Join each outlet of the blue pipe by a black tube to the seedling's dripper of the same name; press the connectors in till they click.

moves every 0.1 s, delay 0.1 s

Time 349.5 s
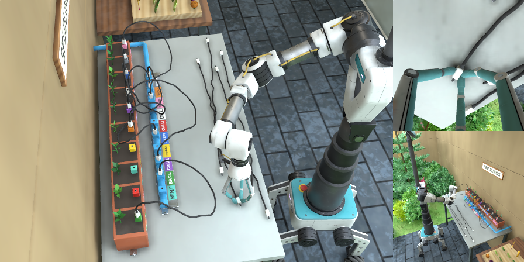C551 R541870466506597477594502534008t500488698i504508696m497508696e560801566

R499505505476479503500
R499506505476476505500
R499507504475473509500
R499506503474470513500
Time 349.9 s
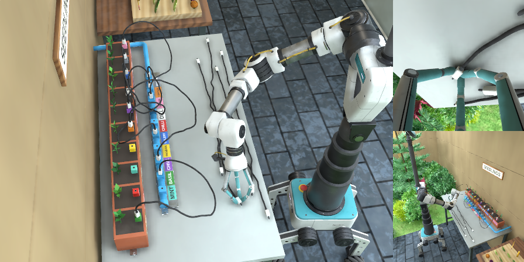C551 R541870466512587453582518554007t500488698i503508695m496508697e564810581

R499507503473468517500
R499508503474469520500
R499506501481478515500
R500502500490489509500i475477482
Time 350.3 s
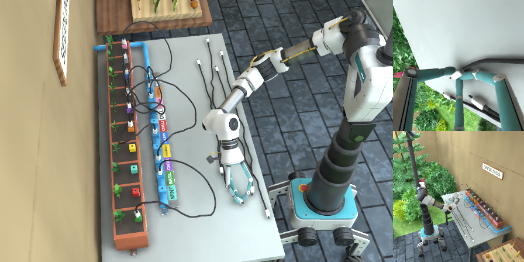C551 R541870466518572433552551569008t500487698i498508695m492506697e571819591

R500492498i478477483
R500481497i478476483
R500471498i476477483
R501469498
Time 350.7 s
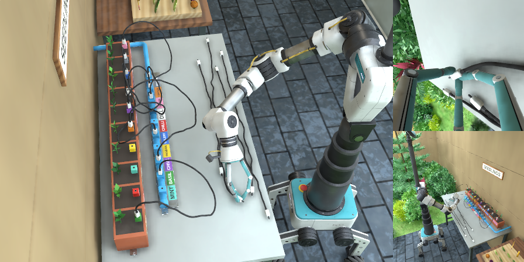C551 R541866466518570431545557569008t500487698i497508694m491506697e573821593

R502478499
R502488499
hold
hold
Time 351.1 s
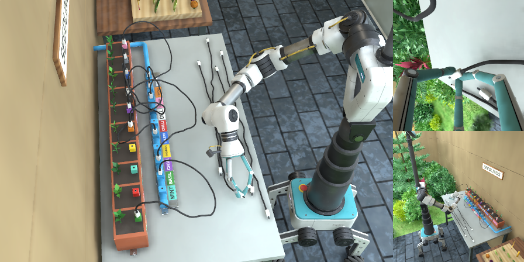C551 R541859466518570431545557569009t500487698i497508695m491506697e571818594

Ri476476482
hold
hold
hold
R501501498
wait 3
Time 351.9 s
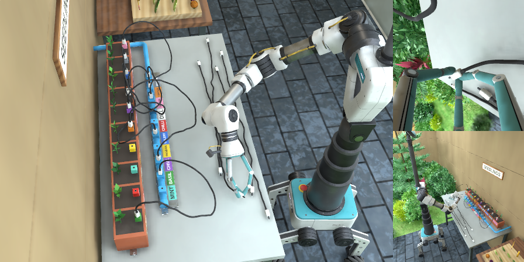C551 R541859466518569430545557569008t500487698i497508695m491506697e570818594

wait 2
R500498499
R499494499501499502500
R496486499502498505500
R492475498503495511500
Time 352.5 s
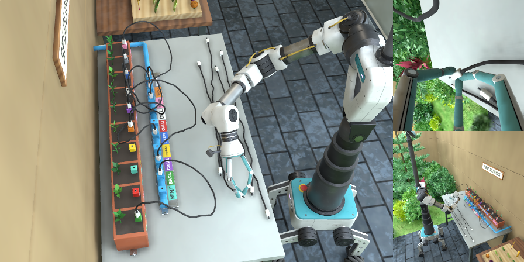C551 R540858466518570431544557569008t500487698i497508695m491506697e570817594

R488463498504494516500
R485453498506492520500t500532486
R483445497507491523500e476459494
R481441497508490525500
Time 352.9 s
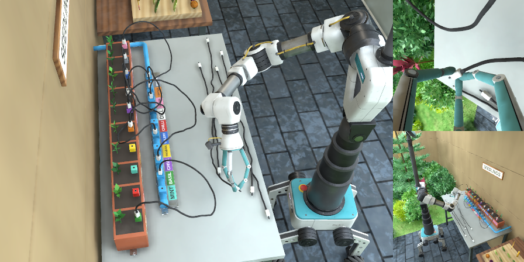C551 R535845466509576436527560575008t500487698i497508695m491506697e564808593

R480439497507490526500
R480440497507489526500
R479443497508489526500
R475451497508490526500
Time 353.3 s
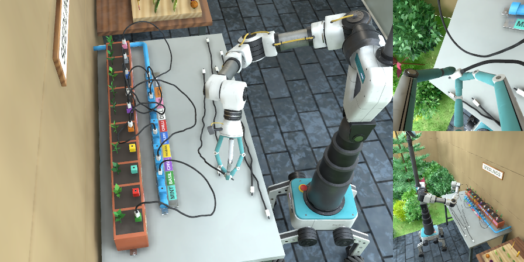C551 R526825465492581442498558582009t500487698i497508695m491506697e556792590

R469460497508490526500
R460474497507490527500
R452486497507490527500m537478478
R446497497507490527500
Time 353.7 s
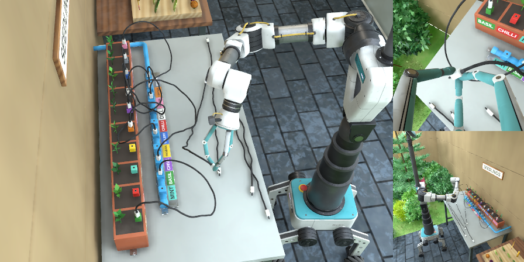C551 R515812465475581447474547584009t500487698i497508695m491506697e552777587

R443502497507490526500
R441505497507490526500
R441505497507490527500
R440506498507490527500
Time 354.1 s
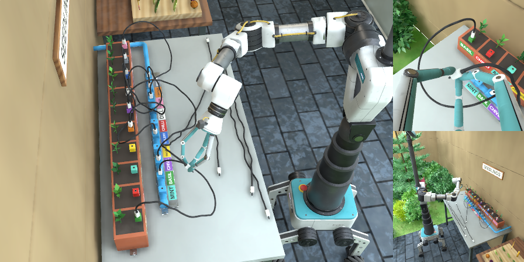C551 R491812464454573449449525582009t500487698i497508695m491506697e551773585

R441506498508490527500
R441507498507490527500
R443508497507490526500
R448511497506491524500t500531486m538478477
